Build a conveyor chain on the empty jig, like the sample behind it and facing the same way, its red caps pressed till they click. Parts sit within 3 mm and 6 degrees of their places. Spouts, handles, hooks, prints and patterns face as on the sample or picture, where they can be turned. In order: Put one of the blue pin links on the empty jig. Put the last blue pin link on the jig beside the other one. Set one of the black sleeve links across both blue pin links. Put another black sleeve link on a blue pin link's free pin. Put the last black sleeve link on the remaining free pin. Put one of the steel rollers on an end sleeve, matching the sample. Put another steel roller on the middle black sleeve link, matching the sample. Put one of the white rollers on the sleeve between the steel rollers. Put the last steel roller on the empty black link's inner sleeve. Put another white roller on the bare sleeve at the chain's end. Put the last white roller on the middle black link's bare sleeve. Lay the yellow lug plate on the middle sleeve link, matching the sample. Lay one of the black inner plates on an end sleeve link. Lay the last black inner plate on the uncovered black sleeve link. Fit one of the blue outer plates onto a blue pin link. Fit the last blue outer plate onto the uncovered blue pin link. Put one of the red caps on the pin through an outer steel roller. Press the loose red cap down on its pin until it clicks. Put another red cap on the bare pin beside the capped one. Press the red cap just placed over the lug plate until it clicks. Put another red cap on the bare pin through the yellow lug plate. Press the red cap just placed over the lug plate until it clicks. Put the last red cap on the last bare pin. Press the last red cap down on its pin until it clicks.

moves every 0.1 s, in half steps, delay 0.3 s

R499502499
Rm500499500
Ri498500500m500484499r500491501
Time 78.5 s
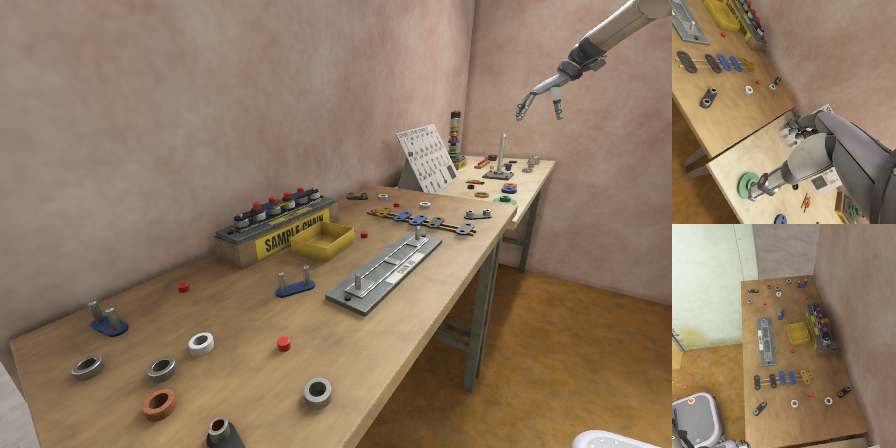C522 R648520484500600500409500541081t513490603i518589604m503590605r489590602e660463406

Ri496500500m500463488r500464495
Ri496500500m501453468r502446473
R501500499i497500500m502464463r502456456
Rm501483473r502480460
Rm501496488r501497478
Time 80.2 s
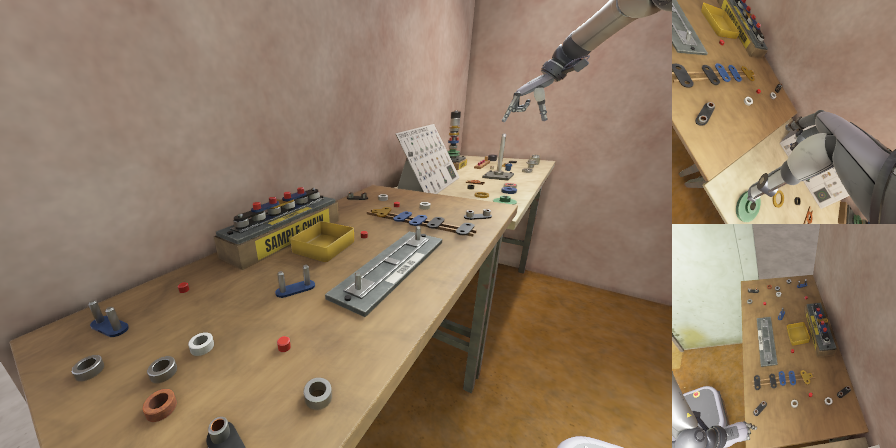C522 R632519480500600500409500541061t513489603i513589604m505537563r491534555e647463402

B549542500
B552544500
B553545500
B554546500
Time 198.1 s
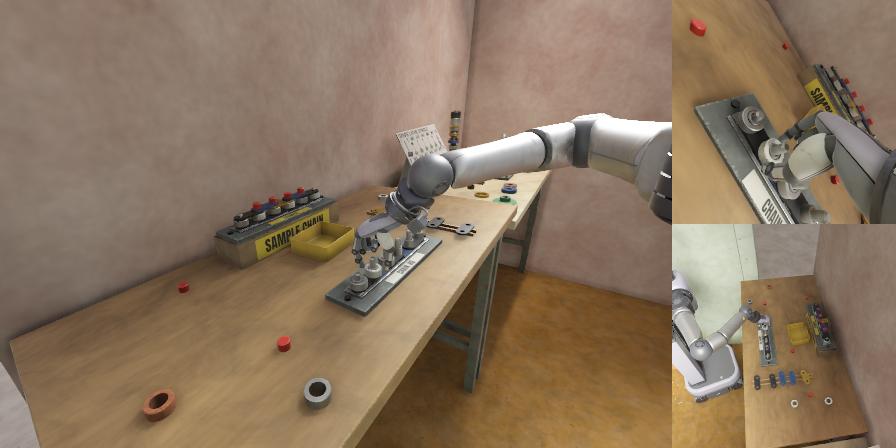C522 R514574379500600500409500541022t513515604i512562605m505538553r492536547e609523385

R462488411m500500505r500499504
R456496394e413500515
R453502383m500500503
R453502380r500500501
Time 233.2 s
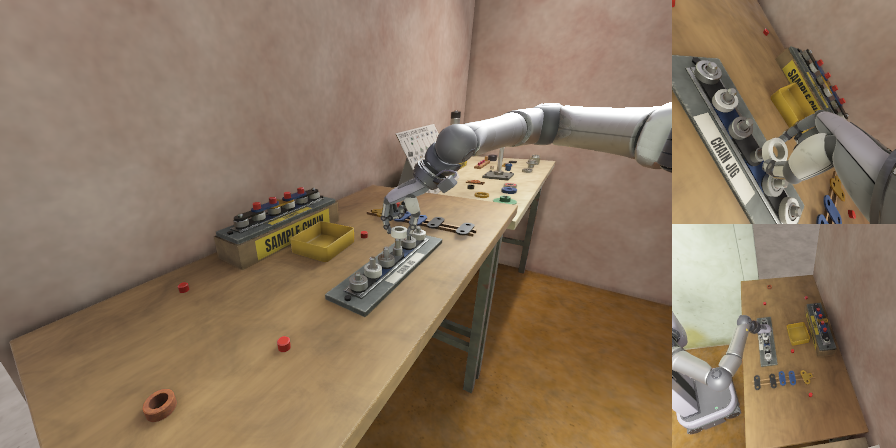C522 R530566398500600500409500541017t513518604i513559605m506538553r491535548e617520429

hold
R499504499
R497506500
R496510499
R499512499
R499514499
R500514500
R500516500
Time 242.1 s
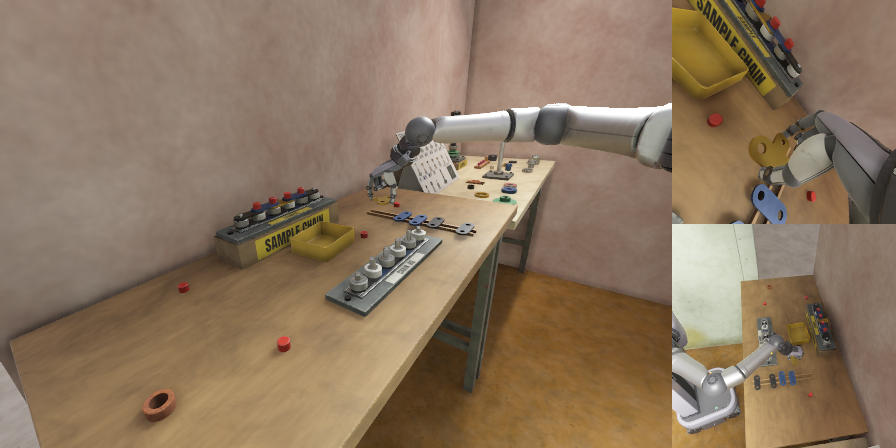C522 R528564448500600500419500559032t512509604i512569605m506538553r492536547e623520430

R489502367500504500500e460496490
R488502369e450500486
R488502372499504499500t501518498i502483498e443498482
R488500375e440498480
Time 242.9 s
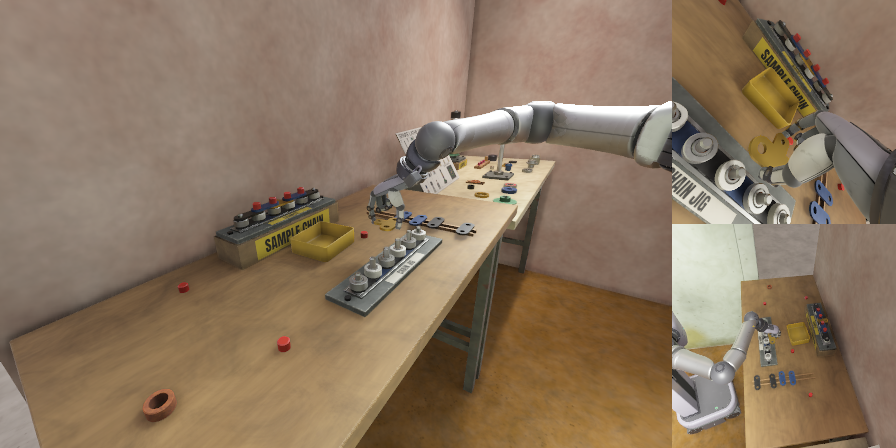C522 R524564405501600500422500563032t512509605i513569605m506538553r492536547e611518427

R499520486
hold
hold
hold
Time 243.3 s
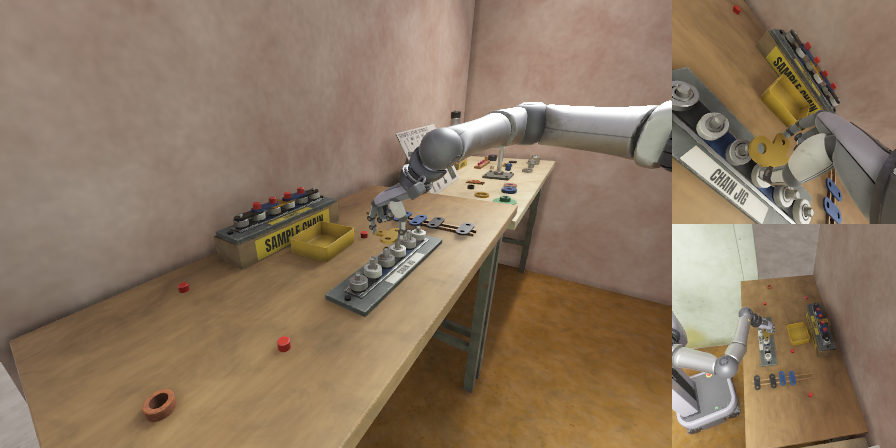C522 R524566395501600500423500564032t512509605i512569605m506538553r492536547e605518424

Rt501519498i502482498
hold
hold
hold
Rt501521497i502479497
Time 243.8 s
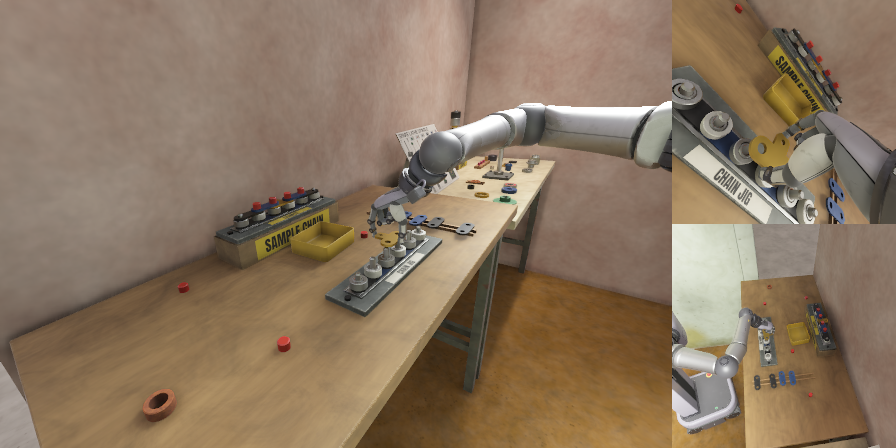C522 R524568395501600500423500563032t512509605i512569605m506538553r492536547e604519424

R501500499500504500500t501521496
R500502497500508500500
R498502496501512499500
R498504496501514499500i503478497
R498504496501514499500
R498506496503512500500t501519497i502480497
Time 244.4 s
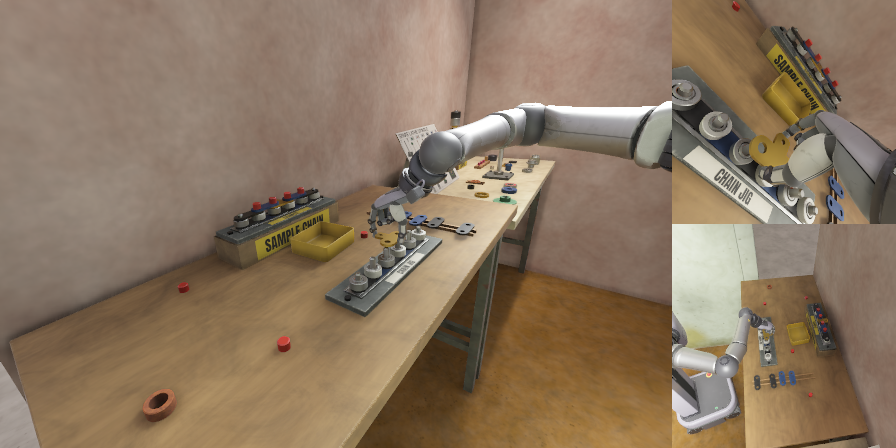C522 R524568395501600500424500565031t512510605i512570605m506538553r492536547e604519424

R500508497503510500500
R500510497
R501512499
R501514499t501518497i502481497
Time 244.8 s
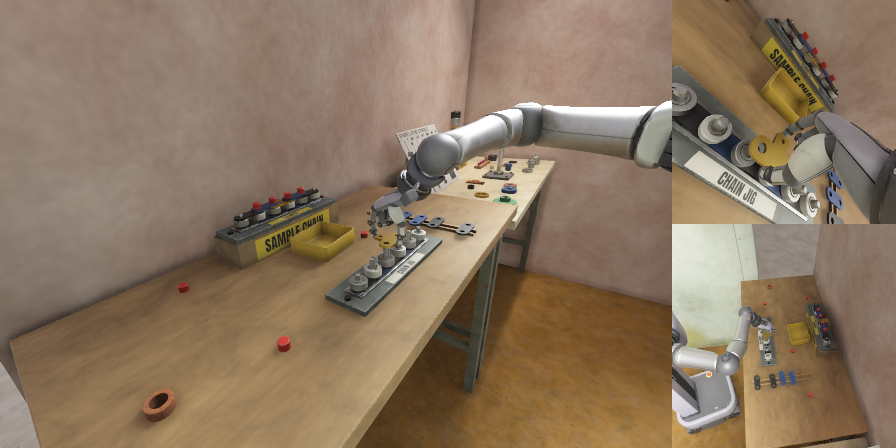C522 R523568395501600501430500571031t512510604i513570606m506538553r492536547e601519422

R501514499
R501514499
R500514500
R500514500
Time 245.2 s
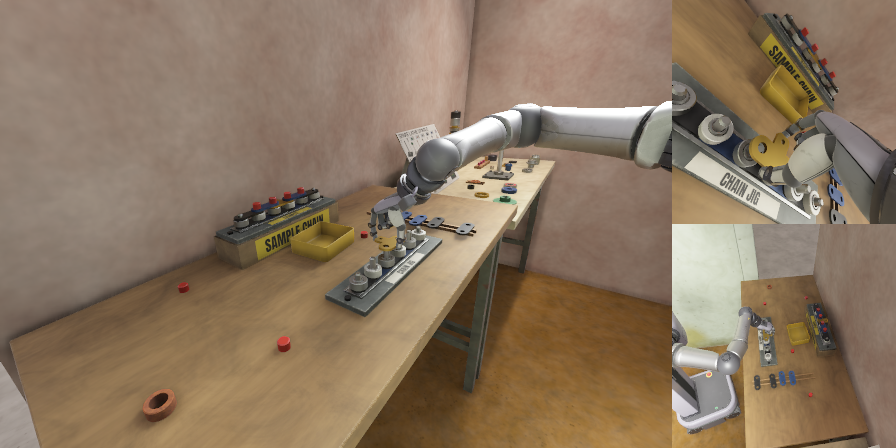C522 R523570395501600502431500572031t512509604i513570605m506538553r492536547e601519422

R499514499
R500514497t502518498i501483498
R501514499t502517498
R501512499i501484498
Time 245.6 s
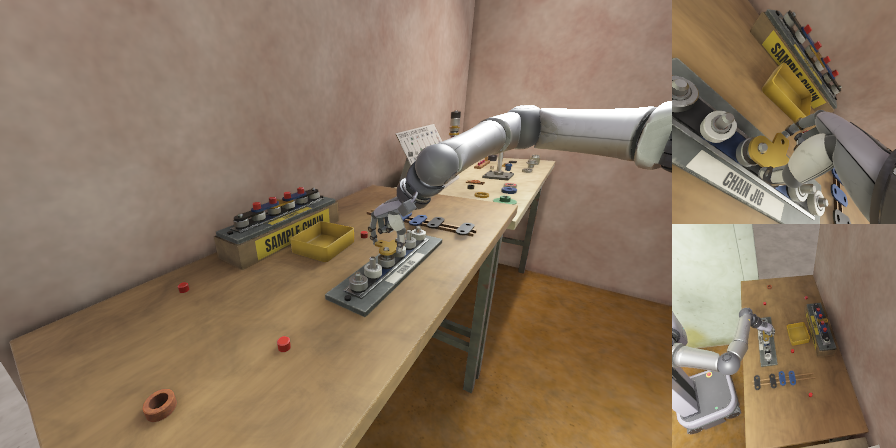C522 R523572395501600502431500572032t512509604i513569605m506538553r492536547e600520422

Rt501518498i501483498
Ri501482497
hold
Rt502519497i502481497
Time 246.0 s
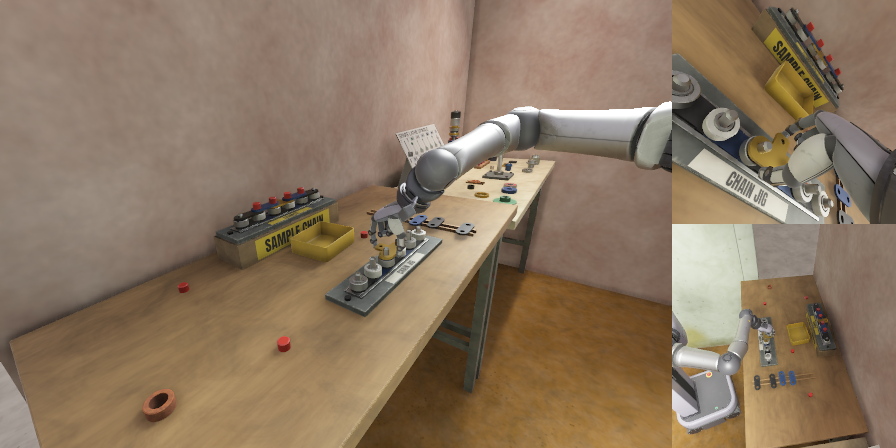C522 R523574395501600502431500572032t512509604i513569605m506538553r492536547e600521422

hold
Ri501482497
Rt501510499i500491499
Rt500499500i499500500
Rt500498500i500501500
R500500500t500497500i500502500
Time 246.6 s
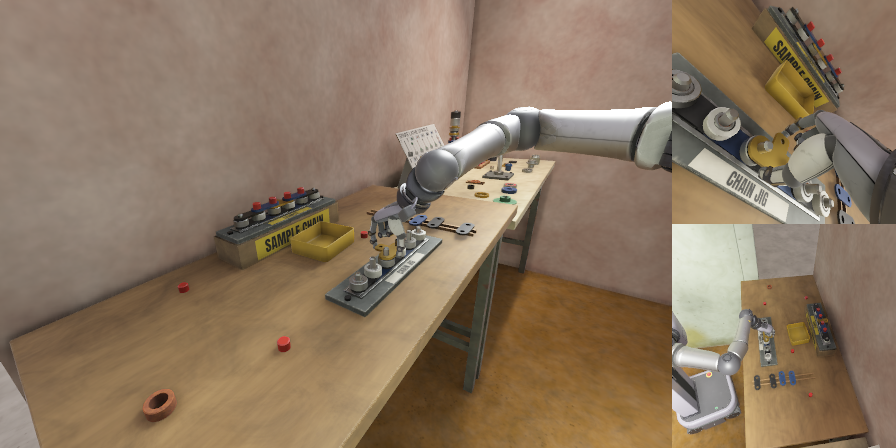C522 R523574395501600502431500572032t512509604i513569605m506538553r492536547e600521422

R500492500t500496500i500503500
R500478500t500493500i500506500m500499502r500499502e500498500
R504462504500498500500t501506500i500495500m500499510r500498508
R513452512t501506500i500495500
R531456534500496500500t500505500i500495500
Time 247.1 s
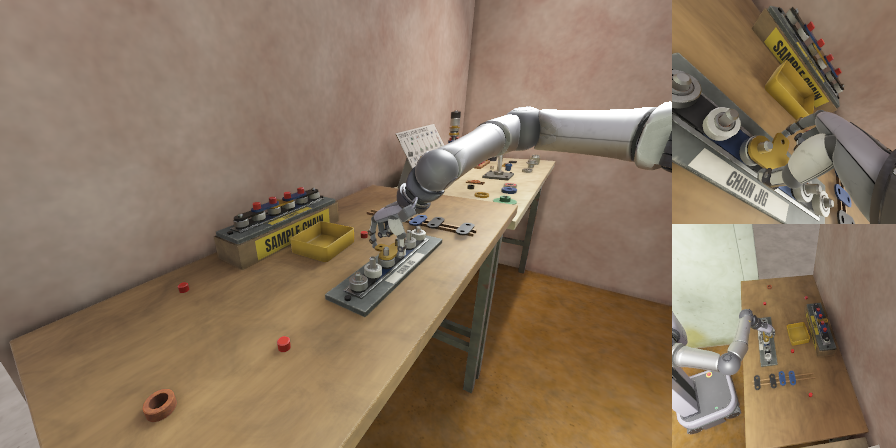C522 R523574395501600502431500572036t512506604i513573605m506538553r492536547e600521422

R551470560500494500500t500504500i500496500
R570488584499492501500t500504500i500495500
R582498597499490501500t501512499i501488499m500500498r500500498e626508537
R588500603499490501500t500501500i500498500m499500500r500500501e634512529
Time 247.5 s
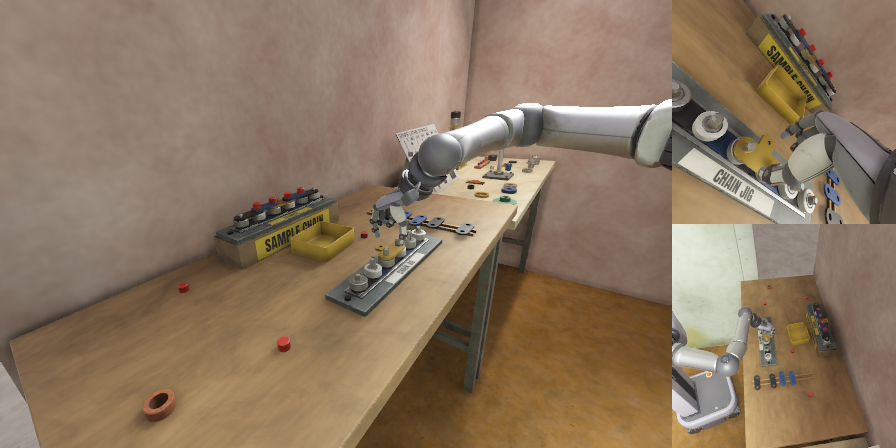C522 R525567397501600502430500571031t513509604i513570605m506536562r492534555e604518423

R591502605499490499500t500499500i500502500r500500501e638514519
R589500607500490500500m500500501
R589502607500488500500
R588504605499488501500
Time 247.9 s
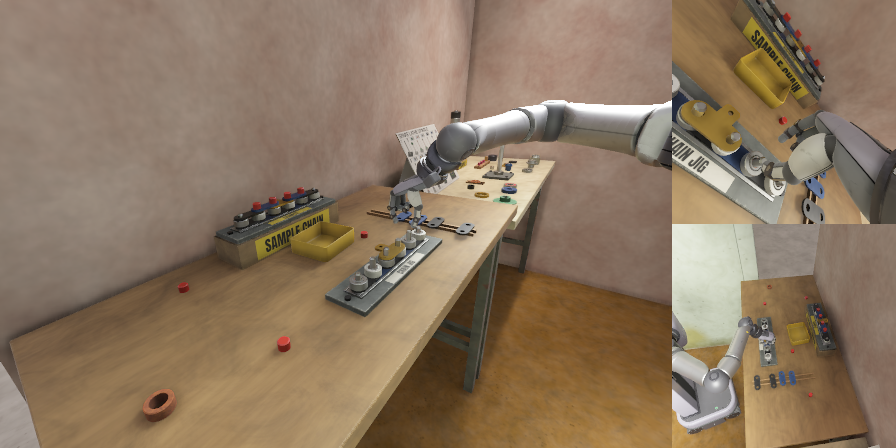C522 R537565412501600501427500568020t513516604i513561605m505537561r492534554e623519430

R589510604499490501500
R582524594500492500500
R567542578500492500500
R546550553
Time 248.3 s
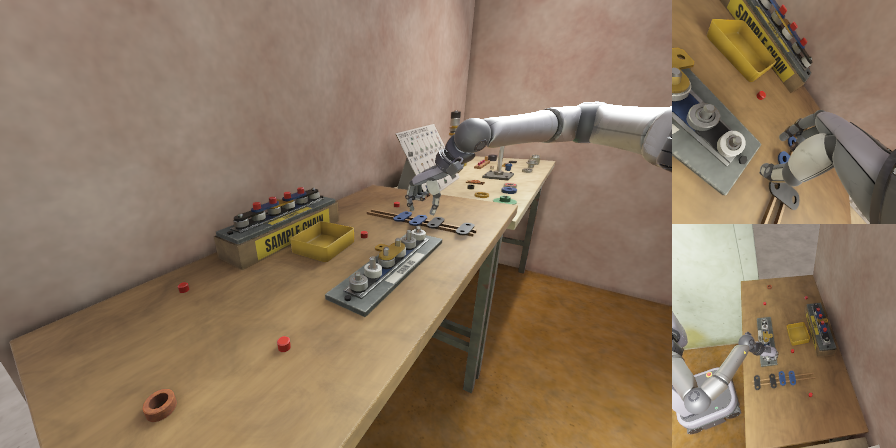C522 R552565430500600500422500563026t513513604i513566605m505537562r492534556e645520430

R525546529
R510534512
hold
hold
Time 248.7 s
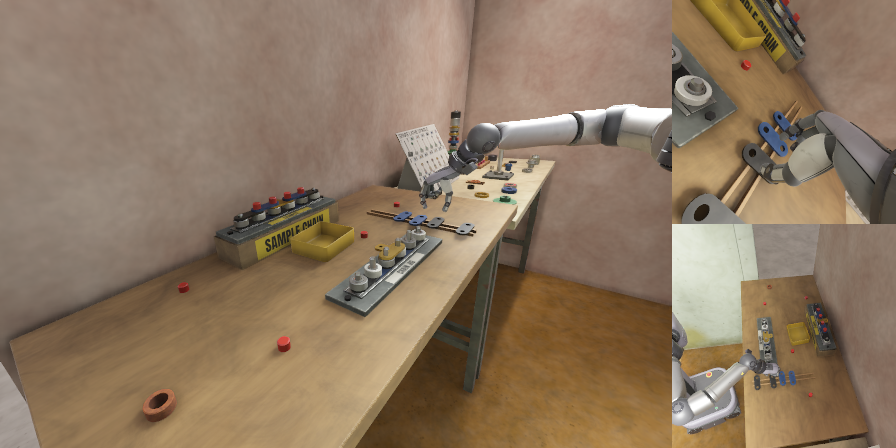C522 R564571444500600500419500559026t513513604i513566605m505537562r492534556e658523427

hold
hold
hold
hold
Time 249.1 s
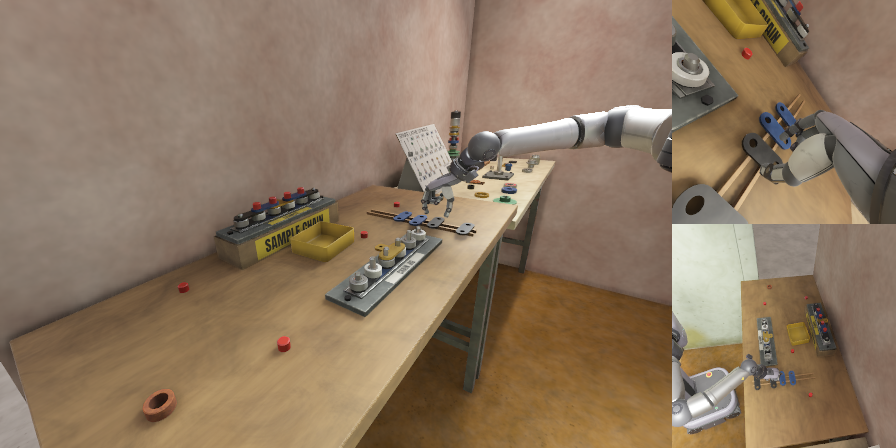C522 R565575446500600500419500559026t513513604i513566605m505537562r492534556e659523427

hold
R500506497
R500510497
R500518497500502500500
R499524499
R499528499
R500528500
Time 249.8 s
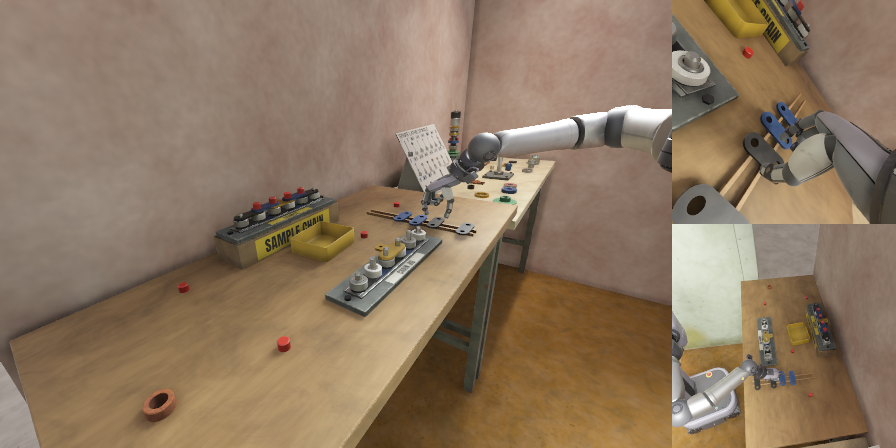C522 R565575446500600500419500559026t513513604i513566605m505537562r492534556e659523427

R500524500
R500518500t500505500i500496500
R499512499i500490500
Rt500505500
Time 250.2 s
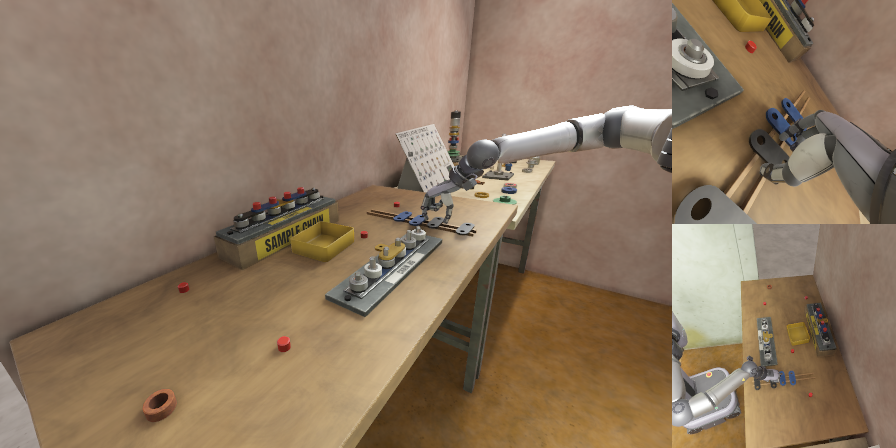C522 R565580446500600500420500560026t513513604i513566605m505537562r492534556e659523427

Rt500504500i500495500
Rt500504500i500499500
Ri500495499
Rt501511498i502488497m500500498r500500498
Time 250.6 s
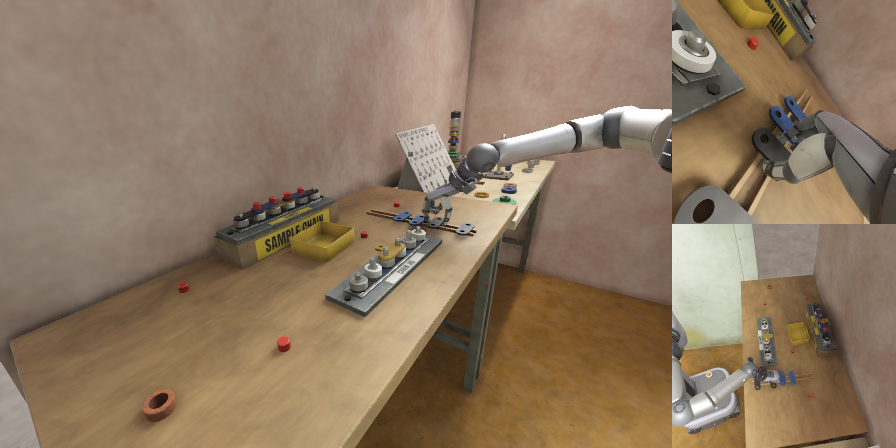C522 R565581446500600500420500560017t513517604i513558605m505537562r492534556e658524427

Rt502517495i503480494m500500497
Rt502519495i503481494r500500497
Rt501520494i502480493m500500497
Rr500500498
R501498499m500500497r500500498
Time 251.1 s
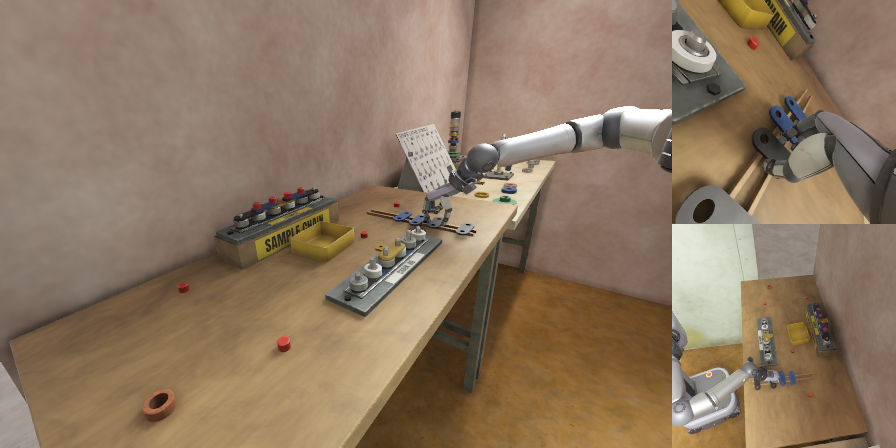C522 R565581446500600500420500560015t513519604i514556605m505537560r492534554e658524427

R501490499r500500498
R498474496
R494454492m500500498r500500498
R484438479500502500500
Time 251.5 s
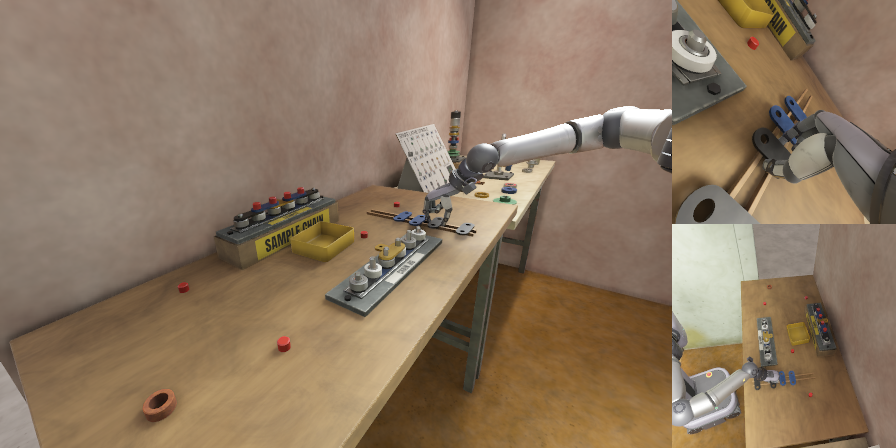C522 R565581446500600500420500560014t513519604i512556605m506537557r492534551e658524427

R473428461
R457434441500502500500m500501498r500501498
R443450420500504500500
R433468408
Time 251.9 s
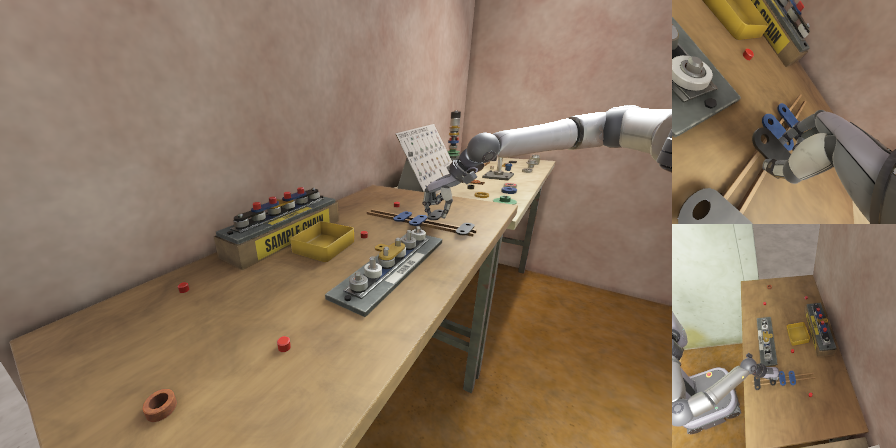C522 R564574444500600500420500560014t513519604i512556605m506537555r492534549e658523427

R428484401501504499500
R430494402m500500499r500501499e403490514
R434500406500504500500e405496508
R444504419
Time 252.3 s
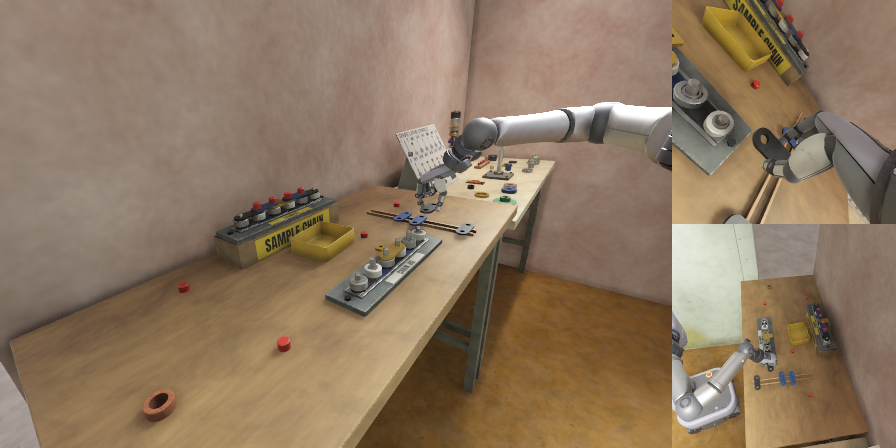C522 R555565431500600500421500562015t513519604i512556605m506538553r492535548e650521429

R456506438
R472508460
R485514478
R495516490
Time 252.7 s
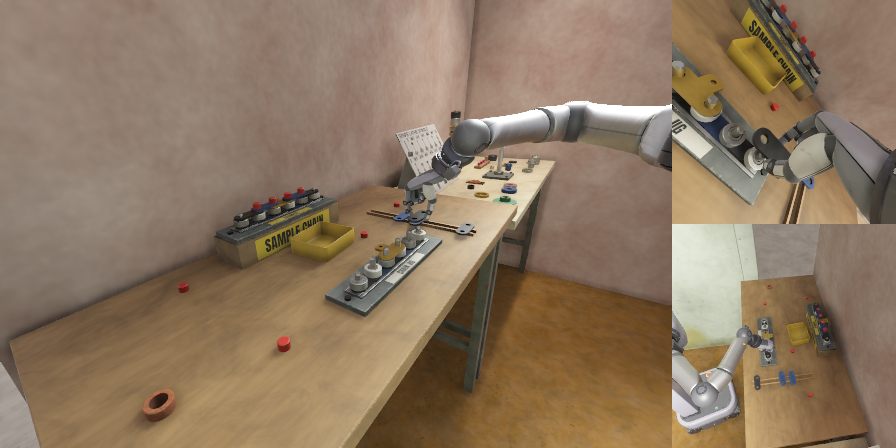C522 R544565417500600500422500563015t513519604i512556605m506538552r492536547e635519431

R498512496
hold
hold
hold
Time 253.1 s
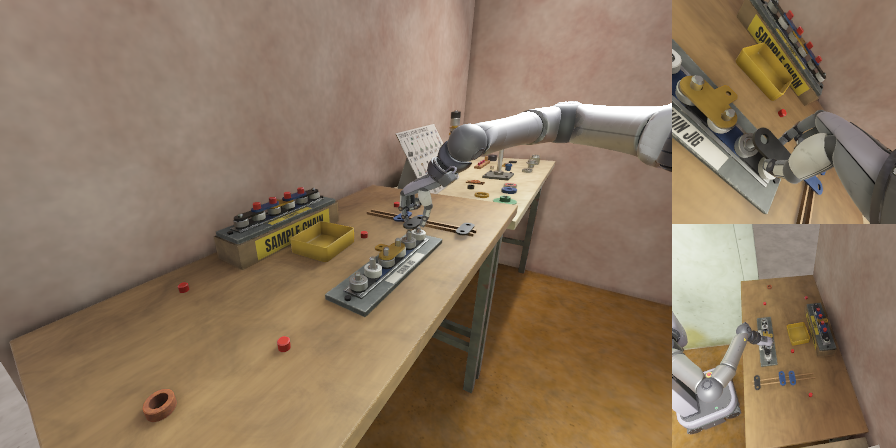C522 R542567413500600500422500563015t513519604i512556605m506538552r492536547e629519431

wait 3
R499502499
R499506499500496500500
R497510497500494500500
R499512499
R500512497
R500514497
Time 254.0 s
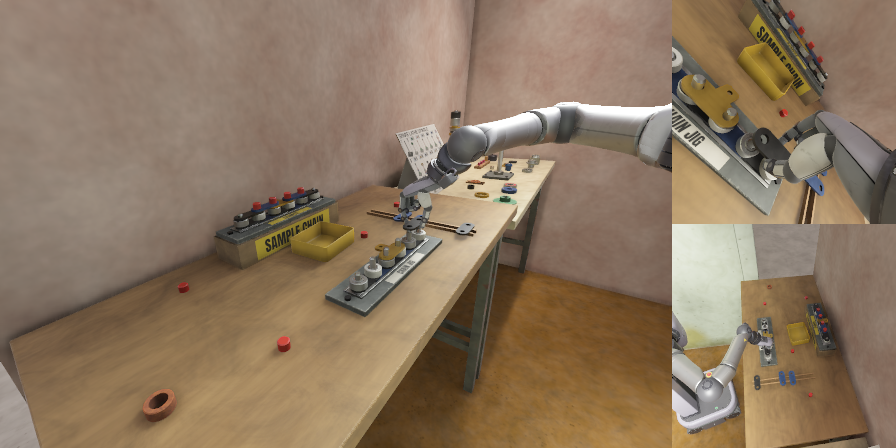C522 R542568413500600500422500562015t513519604i512556605m506538552r492536547e629520431

R500514497
R499514499
R499514499
R500514500
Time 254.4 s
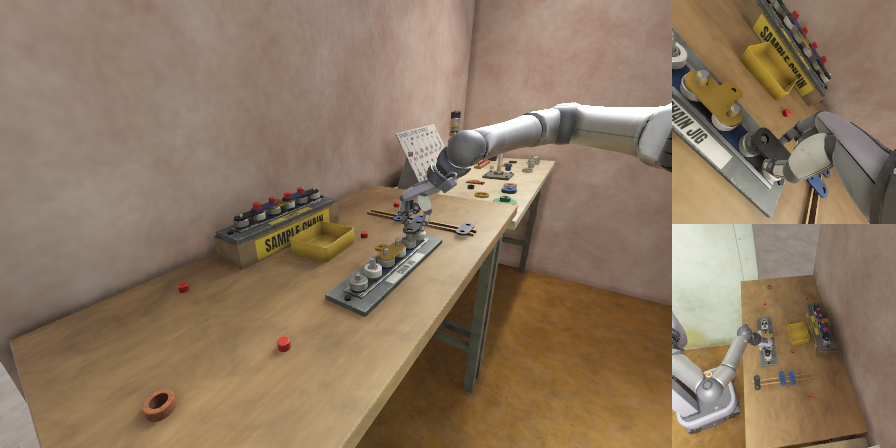C522 R542570413500600500421500561015t513519604i512556605m506538552r492536547e629520431

R501514499
R501514499
R500514497
R500516497
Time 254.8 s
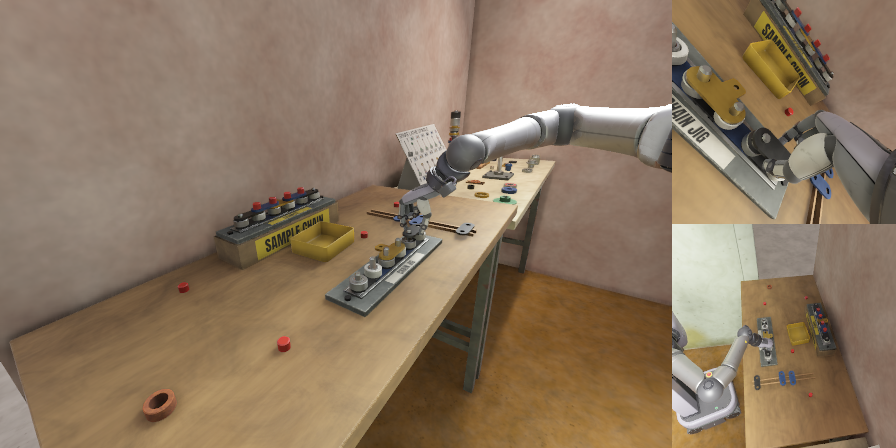C522 R541572413500600500421500561015t513519604i512556605m506538552r492536547e629521431

hold
R500508500
hold
hold
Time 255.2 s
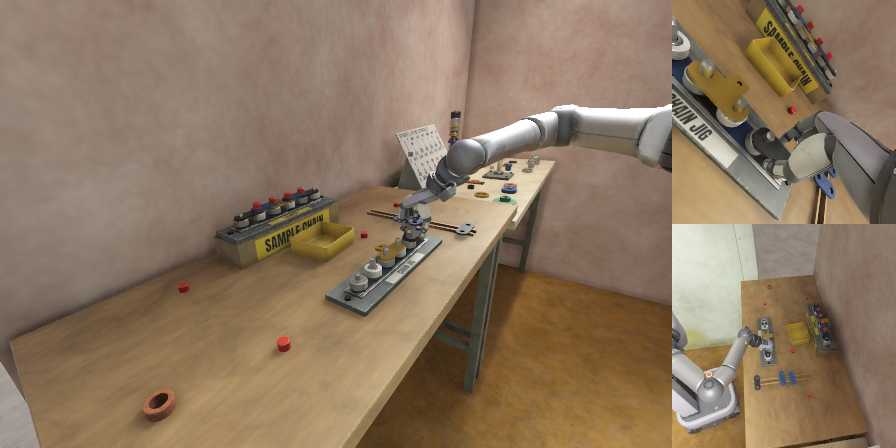C522 R541574413500600500421500561015t513519604i512556605m506538552r492536547e629521431

Rt500515496i503485495
R500502500t500505499i501495499
Rt500499500i500501500
R501498499t500498500i500502500
R501486499t500497500i500503500
R503472500t500499500i500501500
R514462505t500495500i500505500m500500501r500500501
R532462513t500496500i500506500m500499505r500499504
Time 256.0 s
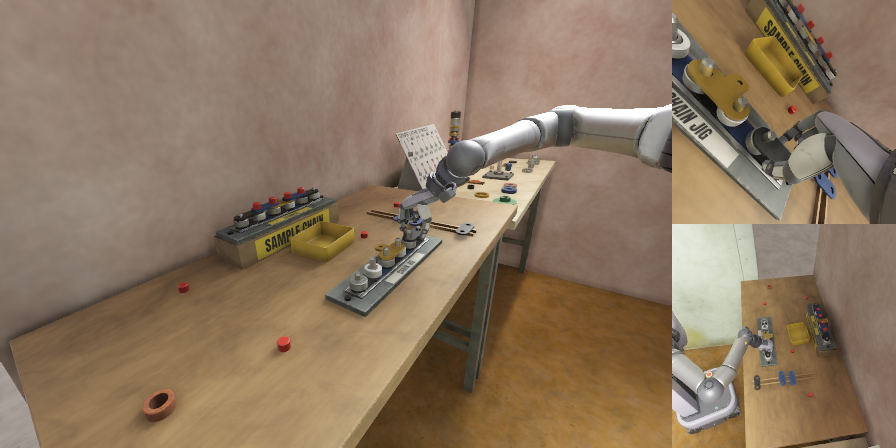C522 R542574413500600500421500561018t513517604i513558605m506538552r492536547e629521431

R562472530i500506500m500500506
R590486545t500499500m500500505r500499505
R610496555501502499500m500500505r500499505
R618500558m500499504
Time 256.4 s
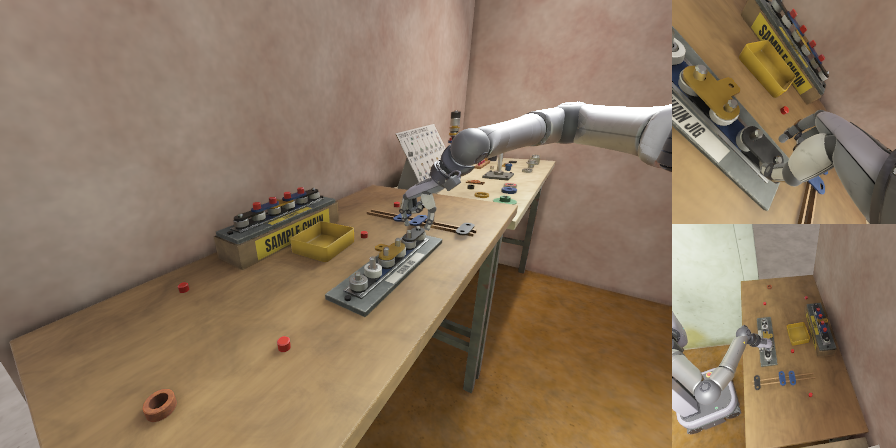C522 R544569414500600500421500561024t513513604i513563605m506537554r492535548e632520431

R620504559
R617508556500502500500r500500501
R602524548e614514447
R579538538500502500500e583506454
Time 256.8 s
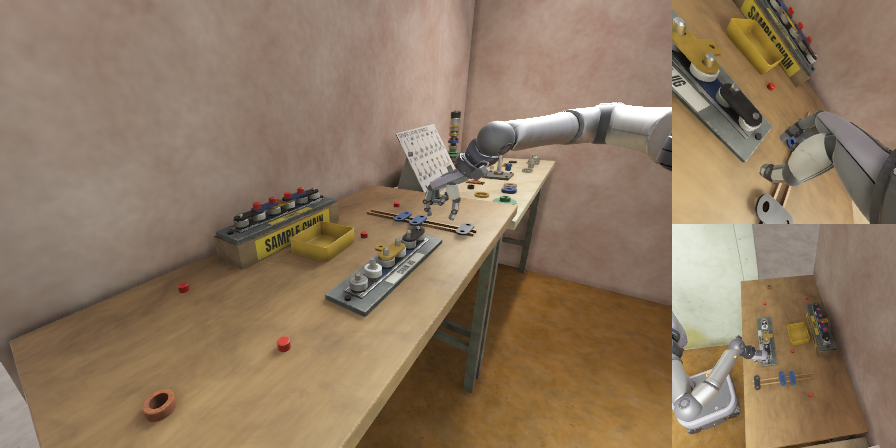C522 R562567424500600500421500562026t513512604i512566605m506536561r492534554e651521429

R549544524
R525538512
R507526504
hold
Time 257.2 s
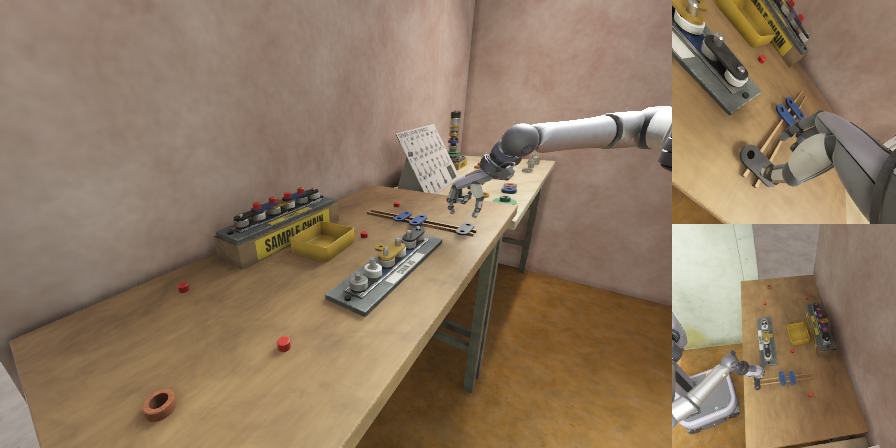C522 R578571432500600500422500562026t513512604i512566605m506536562r492534555e671524421

hold
hold
hold
hold
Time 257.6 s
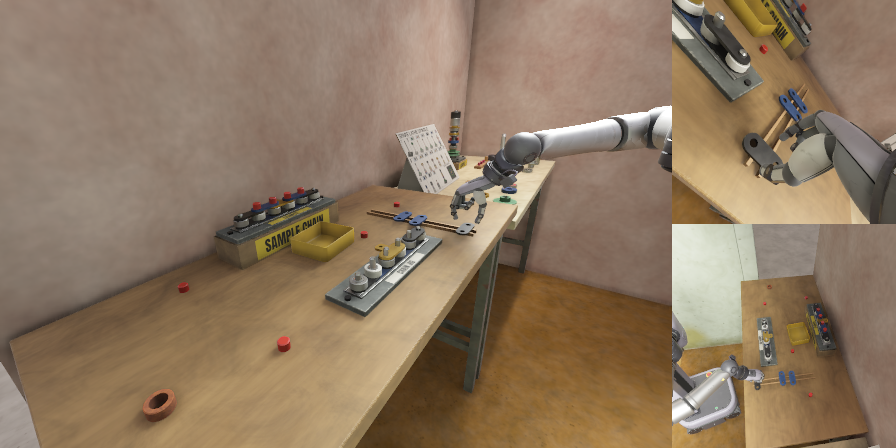C522 R580575433500600500422500562026t513512604i512566605m506536562r492534555e674524419

hold
R500506500
R500510500500502500500
R501518501
R501524499
R501528499500502500500
R501528499
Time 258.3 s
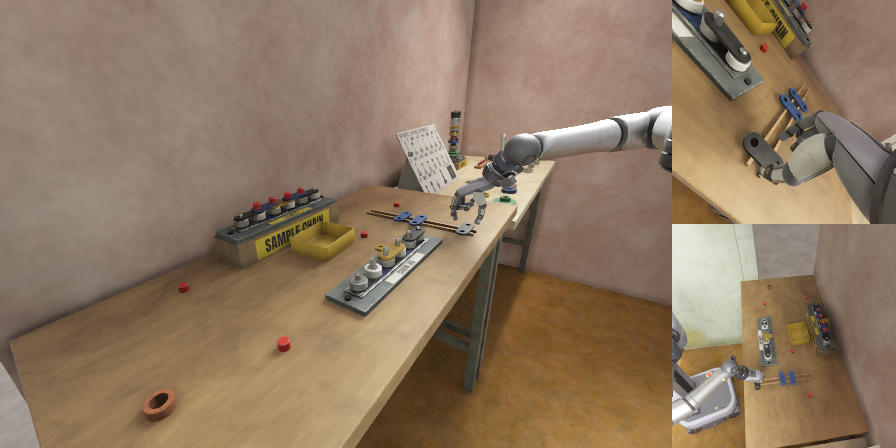C522 R580575433500600500422500563026t513512604i512566605m506536562r492534555e674524419

R500524500
R499518499t500504500i500496500
Rt500508500i500492500
R499508499t500506500i500495500
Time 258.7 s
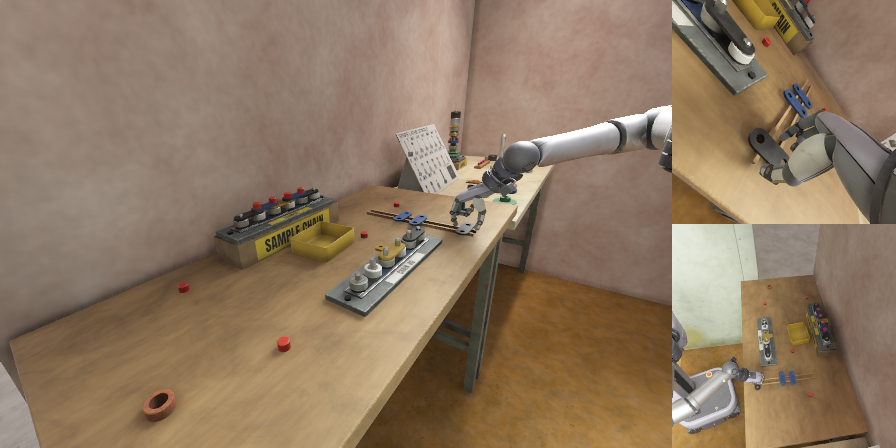C522 R581580433500600500423500564026t513512604i512566605m506536562r492534555e674524420

Rt500502500
Rt500504500i500496500
hold
Rt500501500i500496500
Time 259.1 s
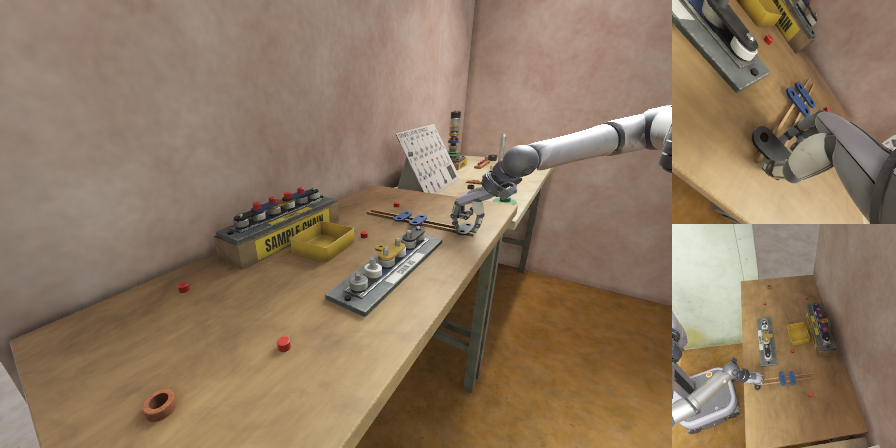C522 R581581433500600500423500564017t513518604i513560605m506536562r492534555e673524420

Rt500507498i501493498
Rt501514496i502486496m500500498r500500498
Rt502520494i503481494m500500497
Rr500500497
R499496499t502520495i503481494m500500497
R499488499m500500497r500500498
R496472496r500500498
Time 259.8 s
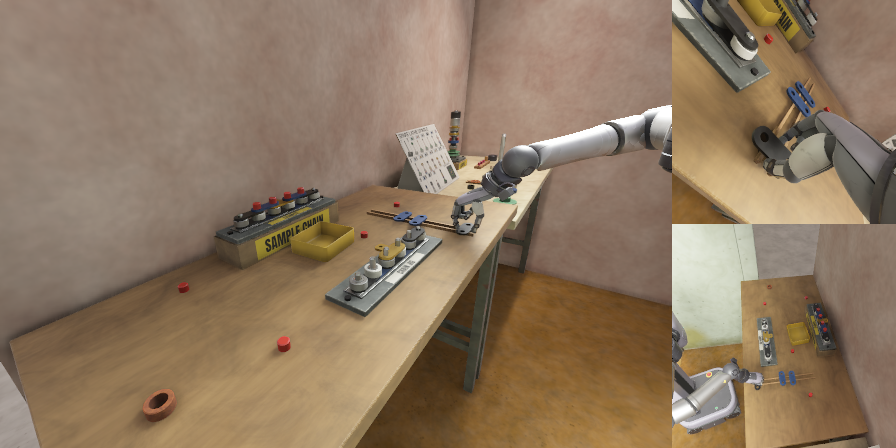C522 R581582433500600500423500564014t513520604i513557605m506536560r492534554e673524420

R490452491m500500497r500500498
R475434477
R453424459m500500498r500500498
R430430441
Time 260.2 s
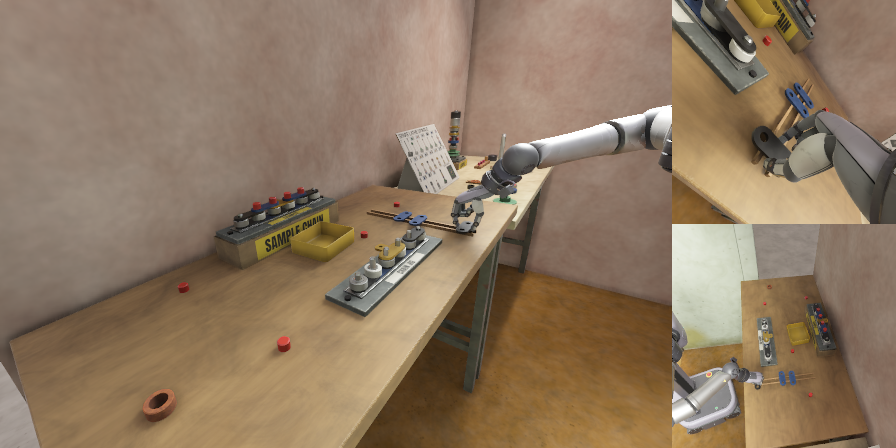C522 R580580433500600500423500564014t513521604i513557605m506536557r492534551e673524420

R412448427t502519494m500501498r500501498
R402468418
R397486413
R396494412
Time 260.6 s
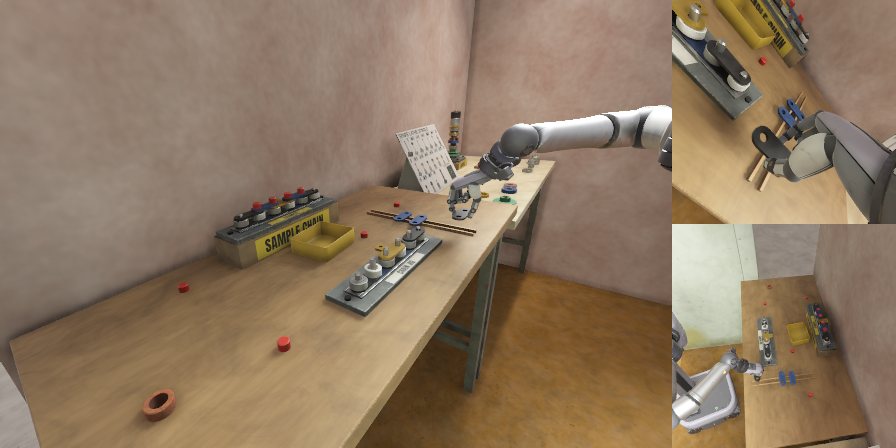C522 R574568428500600500423500564014t513521604i513557605m506536554r492534549e667523423

R396500412r499501499e349486516
R396502412
R395502411
R395502411
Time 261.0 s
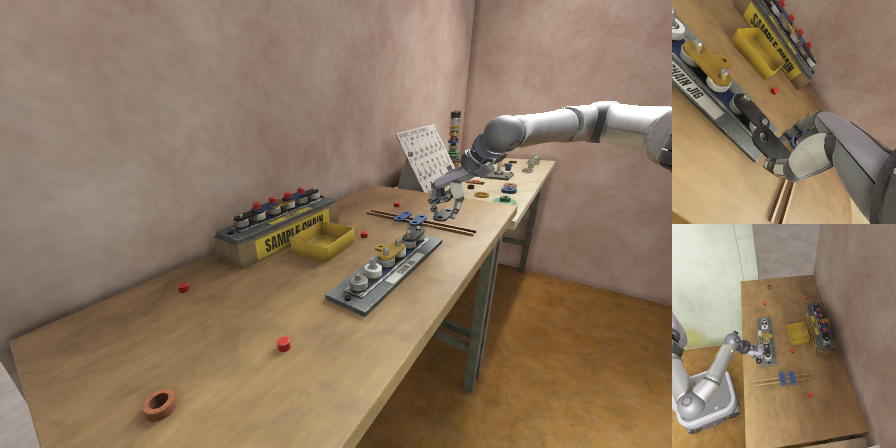C522 R558564414500600500423500564014t513521604i513557605m506537553r492535548e645520430

R395502411501498501500
R396502412e367496453
R396500412e375498444
R400500413e386498438
